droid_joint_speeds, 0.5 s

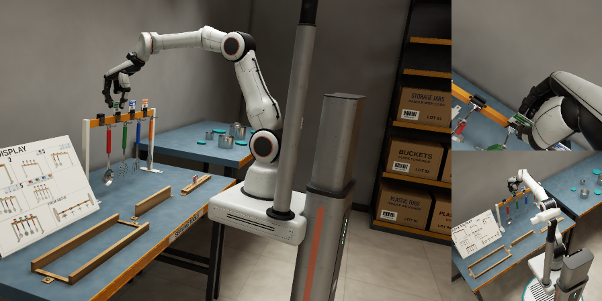R joints 3 21 76 -5 55 -31, 765 11 370, -1 -1 -100, 99 15 -1, 23, tips 21 44 176, 33 88 178, 9 88 178, -15 59 85, -31 57 77. Torso joints 502. Base. Camera -397 1226 595, 44 -87 -23, -87 -47 10

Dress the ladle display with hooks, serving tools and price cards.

[0.03, -0.28, 0.14, -0.04, 0.16, -0.07, 0.82, 0.000, 0.000, 0.000, 0.000, 0.000, 0.000, 0.000, 0.000, 0.000, 0.000, 0.002, 0.007, 0.001, 0.000, 0.002, 0.000, 0.000, 0.000, 0.000]
